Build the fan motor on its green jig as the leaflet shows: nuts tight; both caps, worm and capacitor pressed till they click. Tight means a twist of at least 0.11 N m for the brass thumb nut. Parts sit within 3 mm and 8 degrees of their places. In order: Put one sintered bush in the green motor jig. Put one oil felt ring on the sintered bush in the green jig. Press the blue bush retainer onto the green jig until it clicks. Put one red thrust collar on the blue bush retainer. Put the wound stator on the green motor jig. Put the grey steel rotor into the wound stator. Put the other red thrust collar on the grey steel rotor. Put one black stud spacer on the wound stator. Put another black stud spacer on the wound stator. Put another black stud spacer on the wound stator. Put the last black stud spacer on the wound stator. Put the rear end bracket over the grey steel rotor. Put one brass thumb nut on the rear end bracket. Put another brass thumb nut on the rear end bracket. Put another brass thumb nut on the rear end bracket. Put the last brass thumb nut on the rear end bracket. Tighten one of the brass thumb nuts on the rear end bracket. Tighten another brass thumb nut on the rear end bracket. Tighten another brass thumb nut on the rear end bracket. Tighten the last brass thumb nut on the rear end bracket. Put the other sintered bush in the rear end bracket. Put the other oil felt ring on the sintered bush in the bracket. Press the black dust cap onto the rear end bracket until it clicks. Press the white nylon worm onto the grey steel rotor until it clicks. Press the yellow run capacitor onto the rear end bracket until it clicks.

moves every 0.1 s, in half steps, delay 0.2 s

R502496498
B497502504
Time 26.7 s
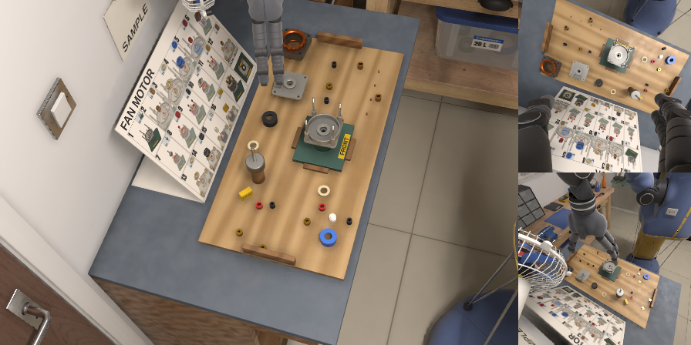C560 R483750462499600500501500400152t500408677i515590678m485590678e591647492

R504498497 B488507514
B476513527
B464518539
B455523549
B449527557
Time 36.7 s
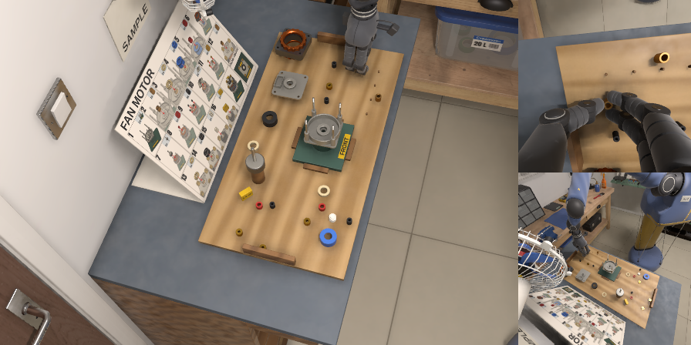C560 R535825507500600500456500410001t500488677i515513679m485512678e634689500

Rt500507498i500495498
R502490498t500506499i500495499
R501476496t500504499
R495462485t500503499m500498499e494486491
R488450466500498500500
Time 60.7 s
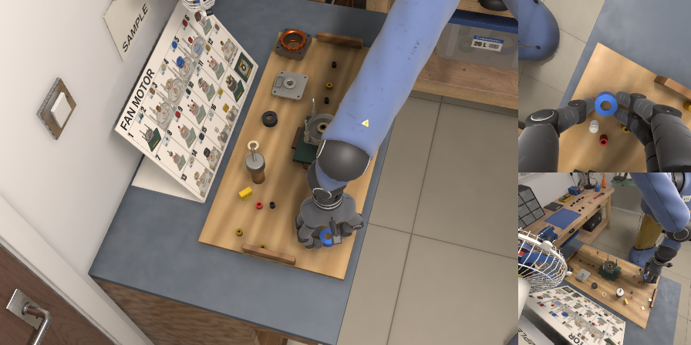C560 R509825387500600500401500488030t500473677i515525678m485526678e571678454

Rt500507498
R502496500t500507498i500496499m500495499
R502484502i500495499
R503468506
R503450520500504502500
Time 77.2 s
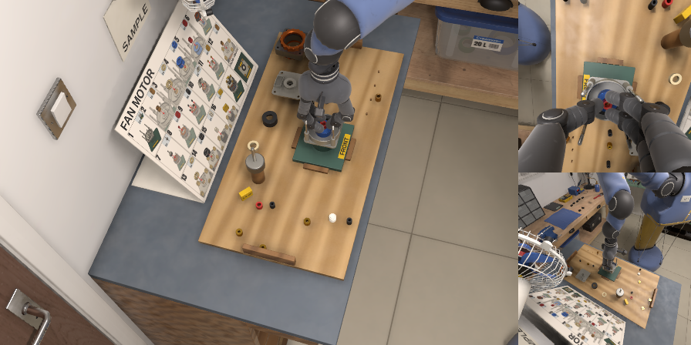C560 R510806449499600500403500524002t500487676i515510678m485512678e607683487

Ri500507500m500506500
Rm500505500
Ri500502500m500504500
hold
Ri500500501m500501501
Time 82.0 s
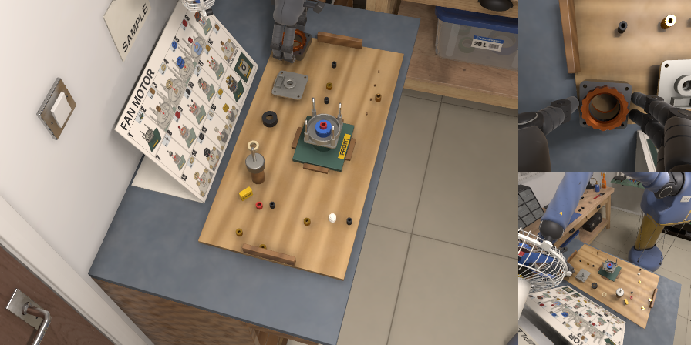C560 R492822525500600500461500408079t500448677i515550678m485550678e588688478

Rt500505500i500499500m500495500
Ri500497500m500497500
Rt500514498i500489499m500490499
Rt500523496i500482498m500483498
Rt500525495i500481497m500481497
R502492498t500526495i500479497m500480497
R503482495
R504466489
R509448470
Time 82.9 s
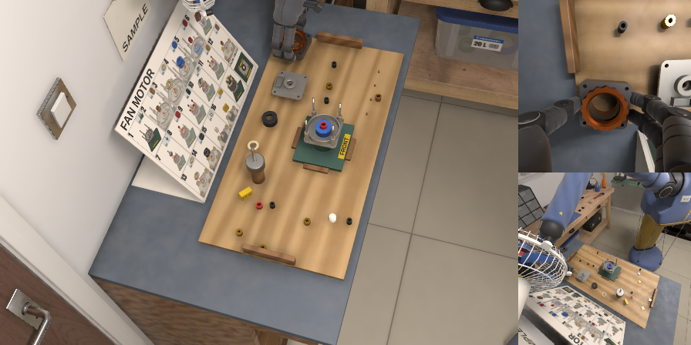C560 R492822525500600500461500408072t500452677i515547678m485547678e589688478

R515438447500498500500
R521428423e519450479
R525424408500496500500e524444476
R526424402500496500500e526446475
R525428400500496500500e524450476
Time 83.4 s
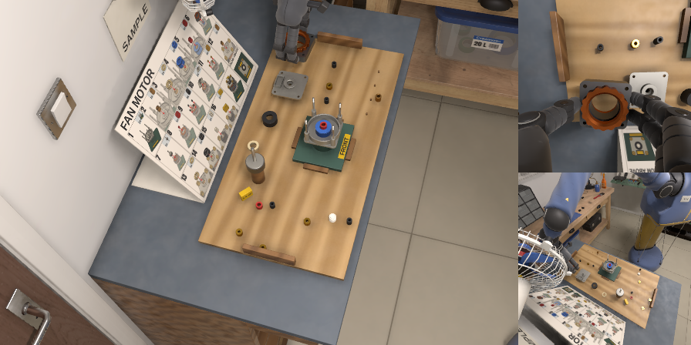C560 R495808510499600500463500407072t500452677i515547678m485547678e597674474

R525428400500496498500e522454476
R525428398498496498500e522456476
R525428398498496498500e522458474
R525430400e522460472
R526438394498496500500
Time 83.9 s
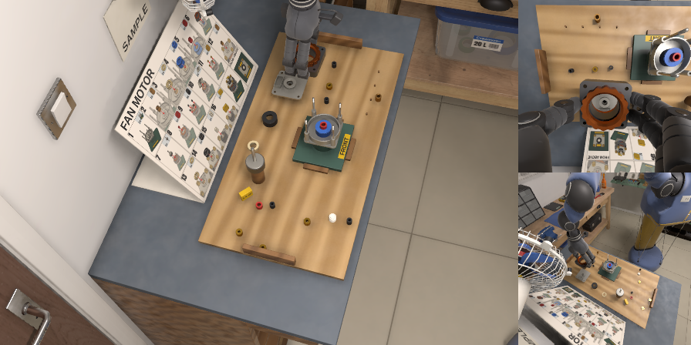C560 R501791483499600501466501406072t500452677i515547678m485547678e607659468

R528450392498496498500e519494505
R527468396498496498500e509508515
R523488407498496498500e497508507
R518504426e488508502
R513512447e485512505
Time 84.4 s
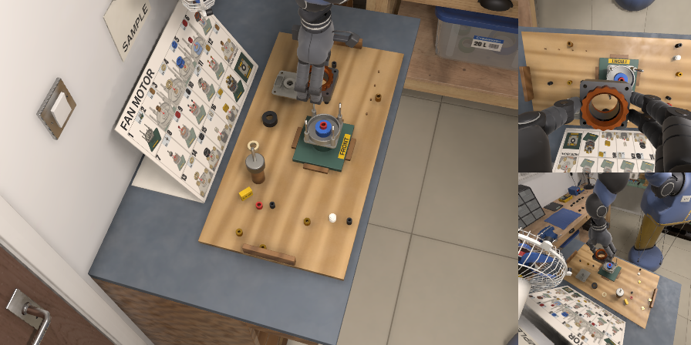C560 R507782457499600501470500405072t500452677i515547678m485547678e613654466

R509518472e485516507
R506518489
R506508497500498500500
hold
hold
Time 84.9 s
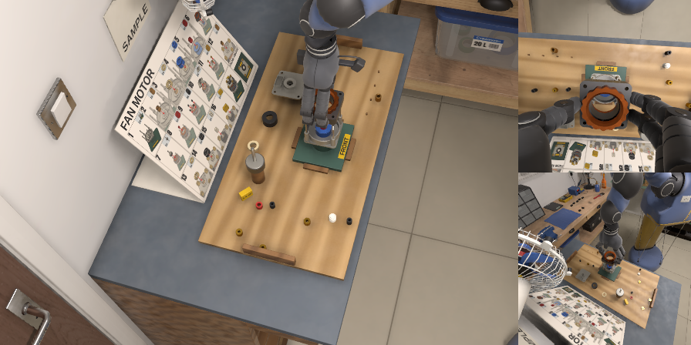C560 R509788450500600500471500404072t500452677i515547678m485547678e612656467

hold
hold
R500498498
R500506498
R502510498
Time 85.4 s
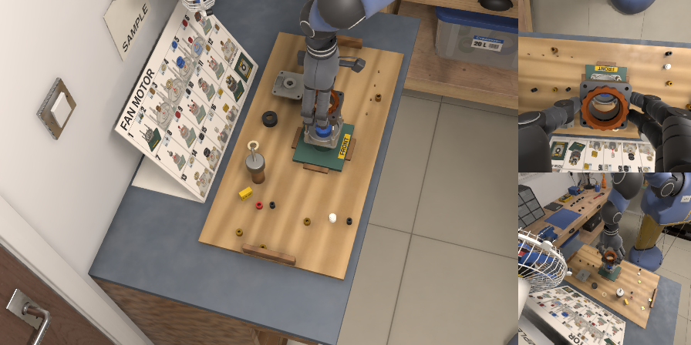C560 R508788449500600500471500404072t500452677i515547678m485547678e611656467

R504510497
R504506497
R504502497
R502498498
hold
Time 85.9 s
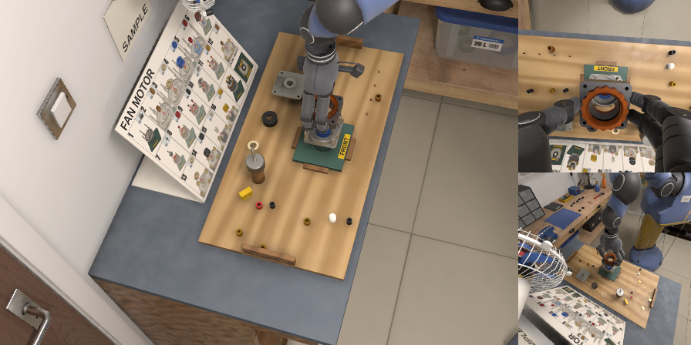C560 R508792449500600500471500404072t500452677i515547678m485547678e610658468

hold
R504506499
R504520499
R504528499
R502524500
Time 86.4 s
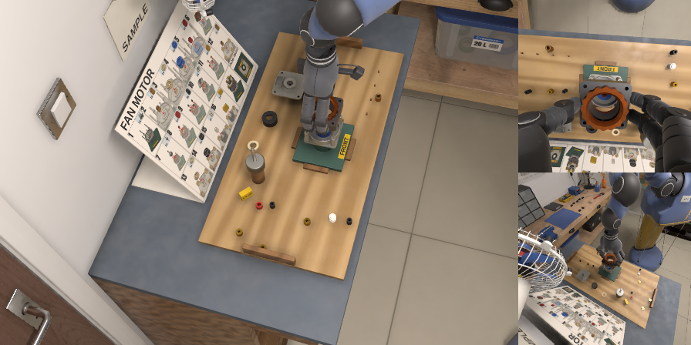C560 R508795449500600500471500404072t500452677i515547678m485547678e608660469

R504518499
R504514497
R504510497
R504512499t500519497i500484498m500485498
Rt500507499i500495499m500495499
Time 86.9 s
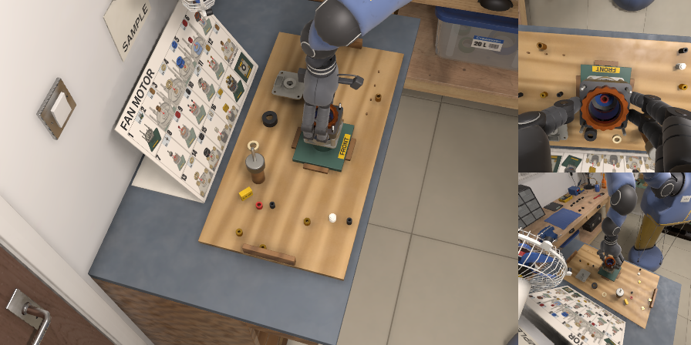C560 R508802449500600500471500404072t500452677i515547678m485547678e606664471

Rt500499500i500501500m500501500
R502498500t500498500i500502500m500502500
Rt500497500i500503500m500503500
Rt500496500i500504500m500504500
Rt500495500i500505500m500505500
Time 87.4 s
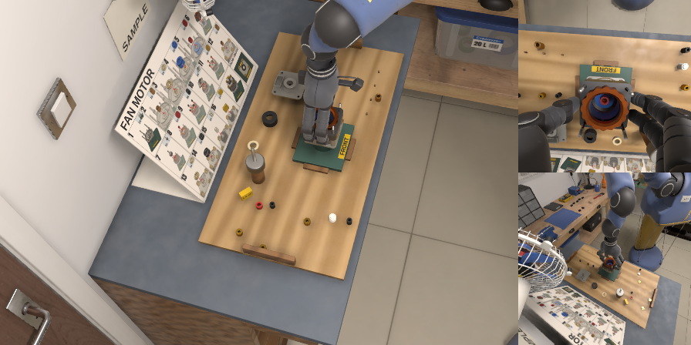C560 R508803449500600500471500404078t500449677i515550678m485550678e606665472

Ri500503500m500503500
Rt500498500
hold
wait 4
R504470497t500508500i500491500m500492500e505488493
R502440498t500512500i500488500m500488500e514474487
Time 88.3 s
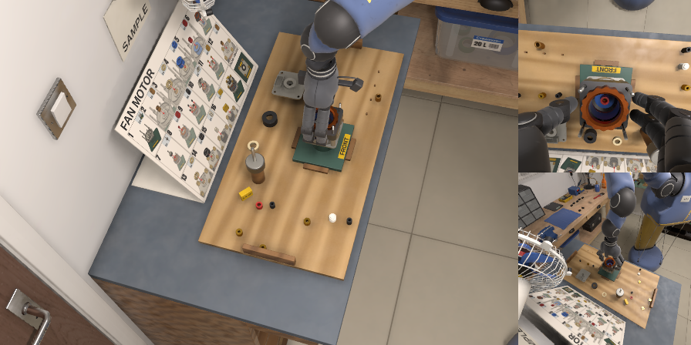C560 R508803449500600500471500404085t500445677i515553678m485553678e605665472

R497416494498502502500t500512500i500488500m500488500e522470486
R486416490495502505500t500512500i500488500m500488500e523478490
R455436475488502514500t500512500i500488500m500488500
R424464460484504523500t500512500i500488500m500488500
R402488450479504530500t500513500i500488500m500488500
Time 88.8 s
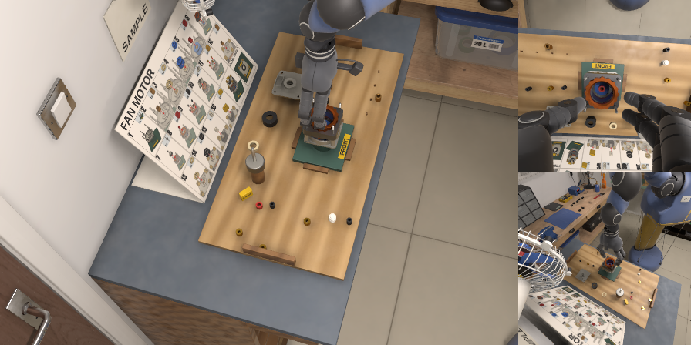C560 R501785445492600495469493405047t500464677i515534678m485534678e612659470

R393498443474504535500t500513500i500488500m500488500e483582564
R396502441474504535500t500503499i500498499m500498499
R405502445477506532500t500510497i500492498m500492498
R428510458482504525500t500501500i500498500m500498500
R451520472487502518500t500509498i500493499m500493499
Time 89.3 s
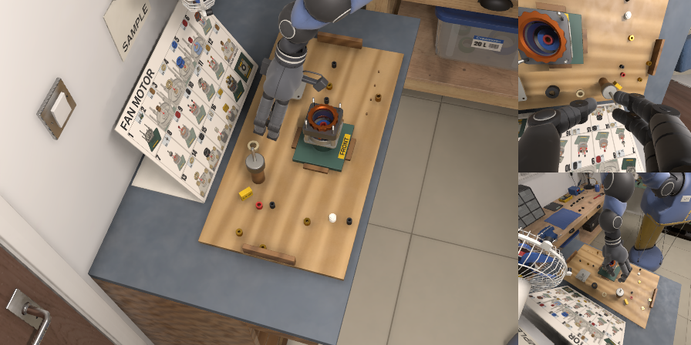C560 R476784433468592478471468410024t500477676i515523677m485523677e608676483

R473524484492502514500t500515494i500489496m500489496
R490524492t500501500i500500501m500499500
R501514496t500503499i500496499m500496499
R504504497498500502500t500491504i500504503m500504503
hold
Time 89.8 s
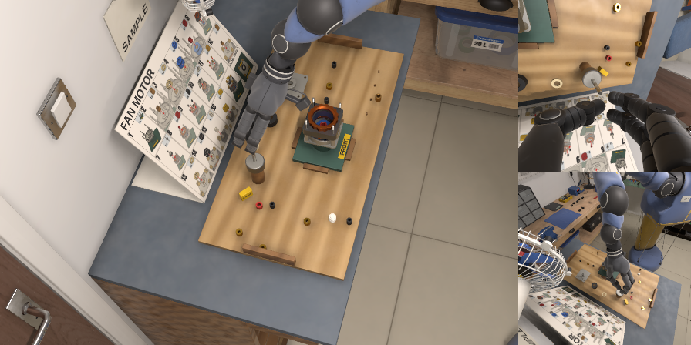C560 R468790429459587473473461412007t500486674i515516676m485516676e605686487

R502496500
R502498500
R504508501
R505518503
R504522501e490514502
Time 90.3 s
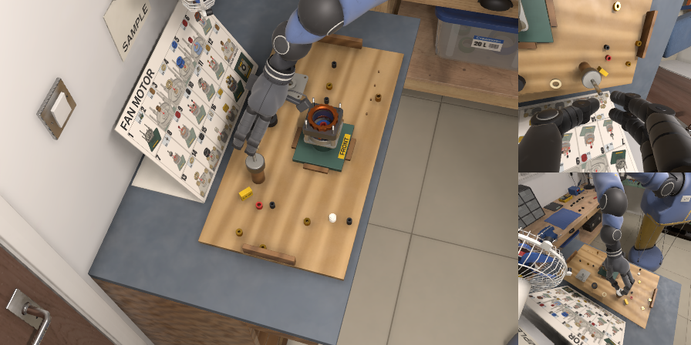C560 R468791429459587473473460412015t500480676i515518678m485518678e605687488

R504522499
R504516497
R504512499
hold
R502500500
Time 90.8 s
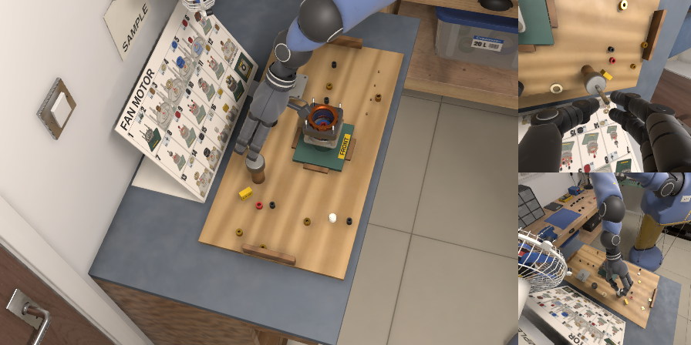C560 R468797430459587473473460412015t500480676i515518678m485518678e604689489

R502496498
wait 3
R504496497t500503500i500496500m500496500
Rt500504500i500495500m500495500
Rt500504500i500495500m500495500
R504496499t500504501i500494500m500495500
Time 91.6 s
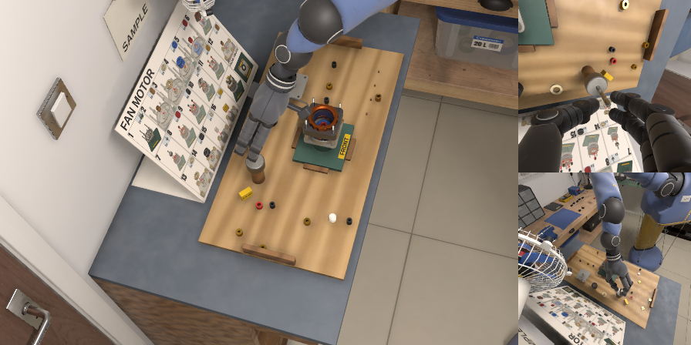C560 R468797429459587473473460412010t500483676i515515678m485515678e604690489

Rt500504501i500495500m500495500
Rt500505500i500499500m500495500
Rt500506500m500496500
Rt500505498i500494498m500497499
Rt500506496i500490496m500496497
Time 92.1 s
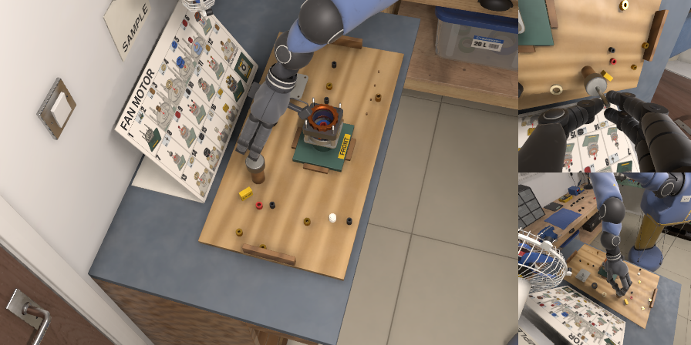C560 R468797429459587473473460412000t500488677i515512679m485509678e604690489

hold
Rt500507497i500489496m500496498
Rt500508497
hold
Rt500508497m500497499
Ri500489496
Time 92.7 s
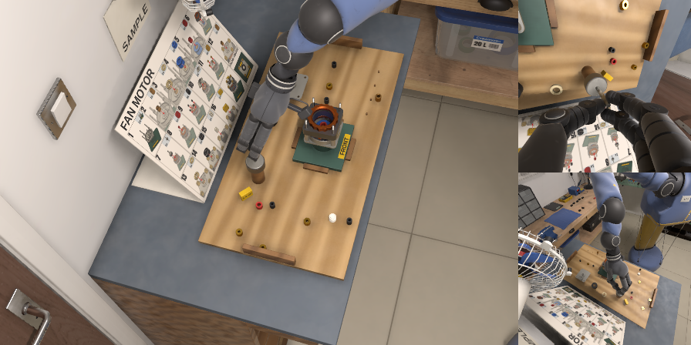C560 R468798429459587473473460412000t500490676i515510679m485504676e604690489

Rt500509496
Ri500488495m500497499
hold
Rt500510496m500496499
R504494497i500487495
R504482497
R502464500t500511495m500496498
R502440500t500512495i500486494m500495498
R504424499t500514493i500485493m500494497
R510414500t500516492i500484492m500493496e518464489
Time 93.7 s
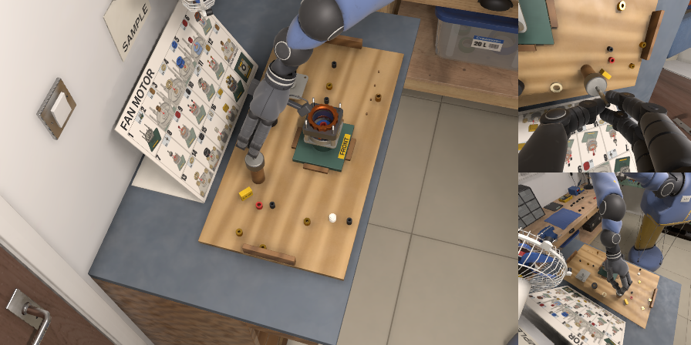C560 R468790430459587473473460412000t500490676i515510679m485502676e606687489

R517414507i500483492e525464492
R536426518e541474505
R554438529e558486516
R567444535e569488521
R570444539e570486518
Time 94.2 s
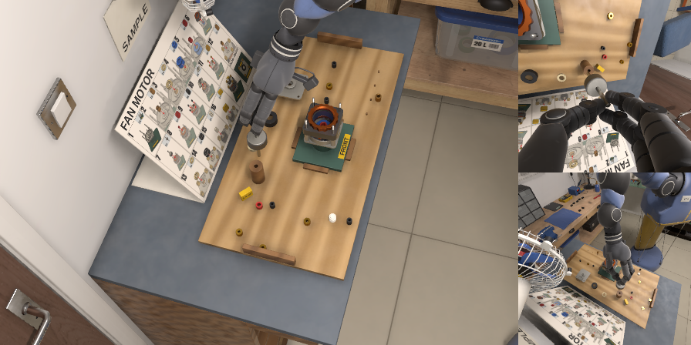C560 R477771434458587473473460413000t500490676i515510679m485502675e617678489

R571444536e571484514
R572448538e573484512
R574456540e573486512
R574470542e573492512
R572500538e566504515
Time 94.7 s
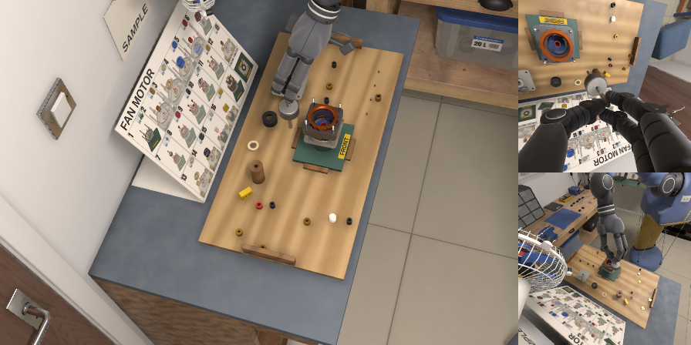C560 R494760443458587473473460413000t500490676i515510679m485502675e639674493

R563526534
R545540523
R526542512
R515534504
R508524501
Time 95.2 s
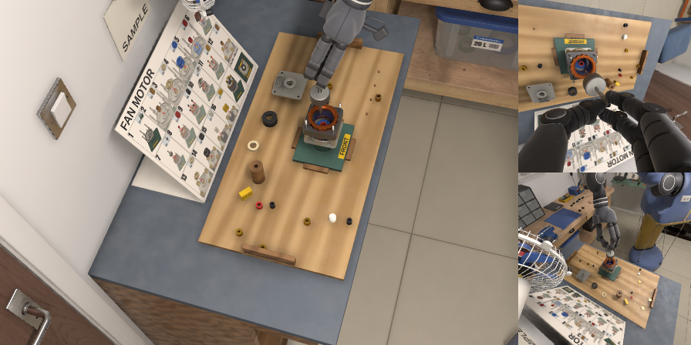C560 R507767451458587472473459413000t500490676i515510679m485502675e652677497

R506512499
R504506499
R504500499
R504498499
R502498500
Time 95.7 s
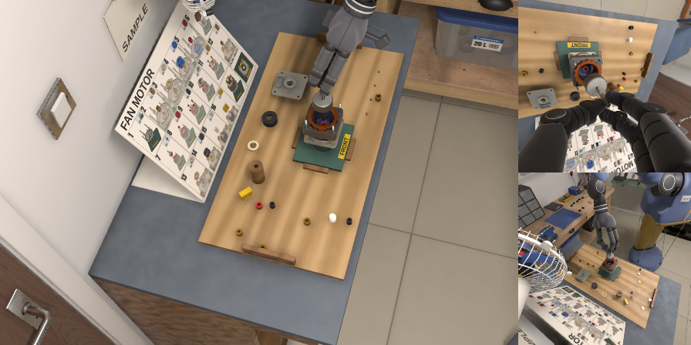C560 R508772451459587473473460412000t500490676i515510679m485502675e652679498

hold
hold
hold
R504496497
R506500497
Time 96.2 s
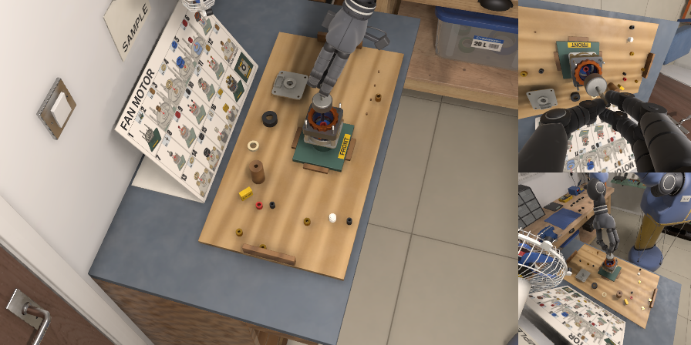C560 R508772451459587473473460412000t500490676i515510679m485502675e652679498

R506502497
R504502497
R502502498
R504504497
R504504499t500515493i500482491
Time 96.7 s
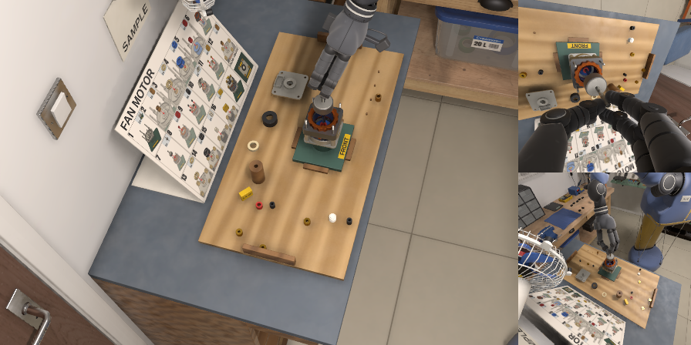C560 R508774451459587473473460412000t500490676i515510679m485502675e651680498

R504502499
R504502499
R504502497
R504502497
R504502497
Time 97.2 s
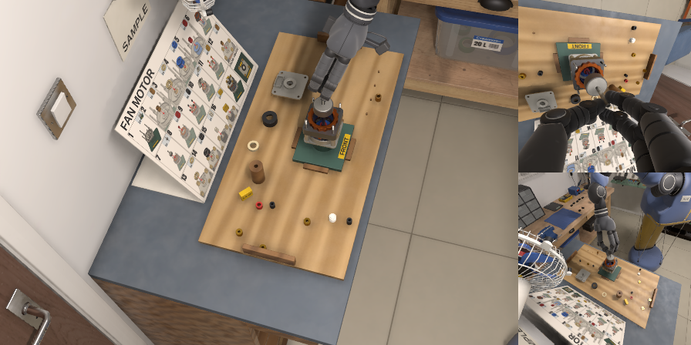C560 R508776451459587473473460412000t500490676i515509679m485501675e651681499

R504502499
R502502500
hold
hold
hold
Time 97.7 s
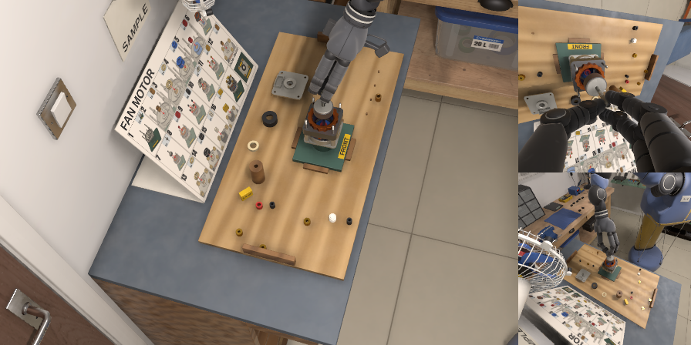C560 R508778451459587473473460412000t500490676i515509679m485501675e650681499

hold
R504500499498500500500
R504508501496500499500
R502516502
R502524502
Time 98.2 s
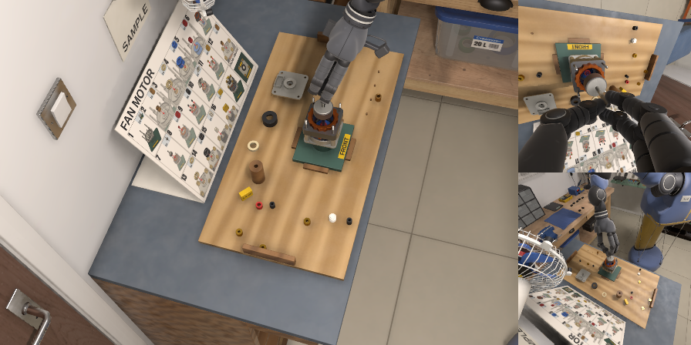C560 R508779451459587471473459413000t500490676i515509679m485501675e651683500

R504530499
R504530497e489512504
R504526497
R504522497
R504516499
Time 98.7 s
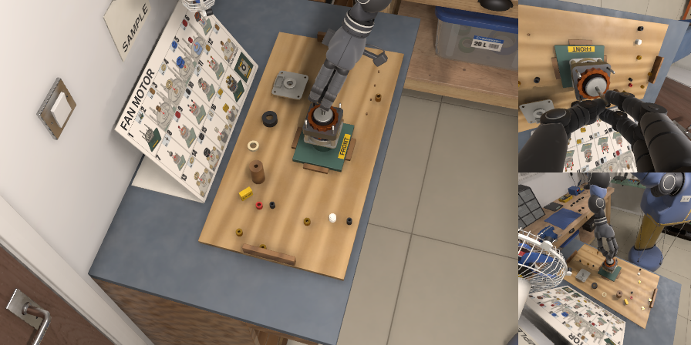C560 R508787451460587471473458413000t500490676i515509679m485501675e648685501

R504512499t500511495i500486494m500495498
R504506499t500504498i500495498m500498499
Rt500499500i500501500m500501500
Rt500498500i500502500m500502500
R502498498t500497500i500503500m500503500
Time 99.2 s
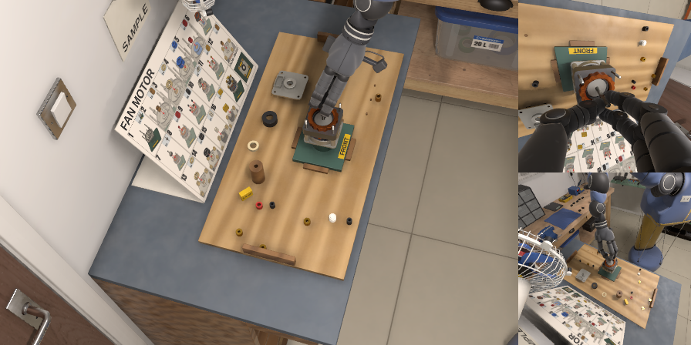C560 R508791451459587471473458413000t500489676i515511679m485502676e648687501

Rt500496500i500503500m500504500
Rt500492500i500507499m500511501
Ri500505499m500511502
Rt500497500m500509502
Ri500501500
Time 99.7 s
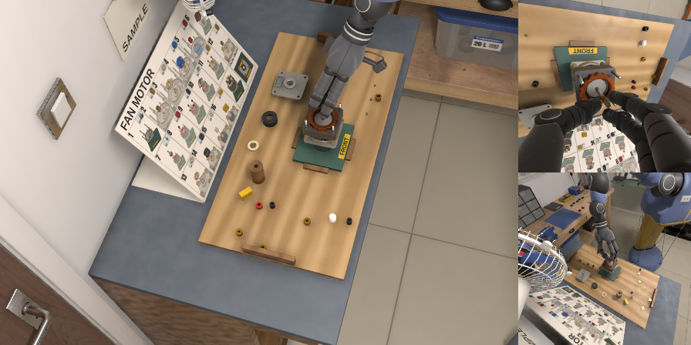C560 R508791451460587471473458413011t500481676i515517678m485512676e648687501

Rm500503501
hold
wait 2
R502472500t500496500i500503500m500505500
R502446498
R496432489504502497500i500503500
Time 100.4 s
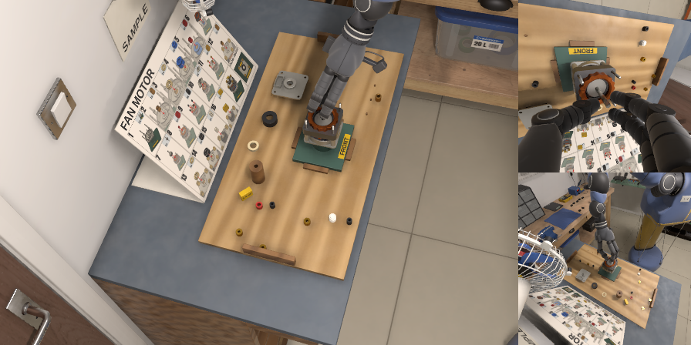C560 R508788451459587471473458413018t500479676i515519678m485519678e648686501

R486436478505502495500m500501500
R474462468507502493500e448498491
R468490465507504491500e427526500
R467508463508504488500e415540502
R469508463508504488500e417524492
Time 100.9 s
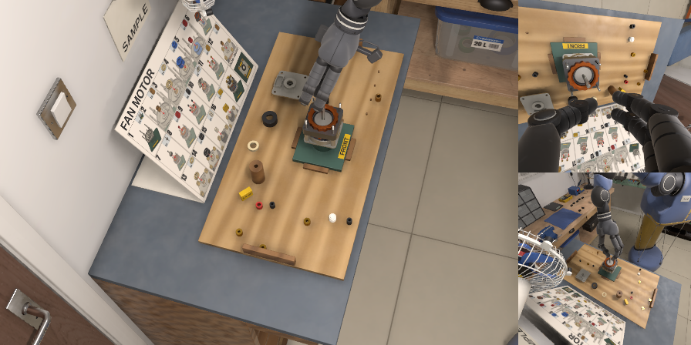C560 R503778445463590476469464412022t500477676i515521678m485521678e640684499

R471510460507504491500
R473516462507502491500
R474520466507502491500
R474522468507504491500
R474524466507504493500
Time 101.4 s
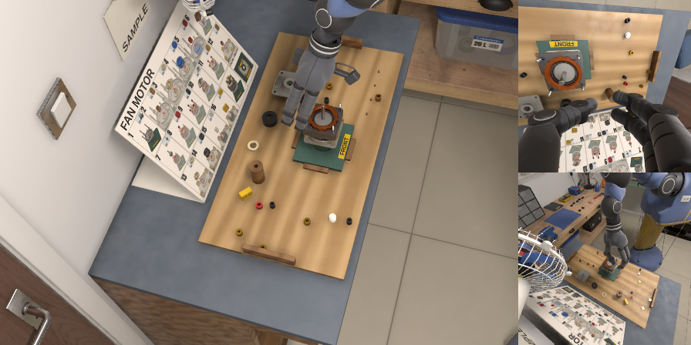C560 R495783437472594482463473411022t500477676i515521678m485521678e620685493

R474528466507502493500
R474532466507502491500
R474536468507504491500e428506462
R474538466507504491500
R474540466505504491500
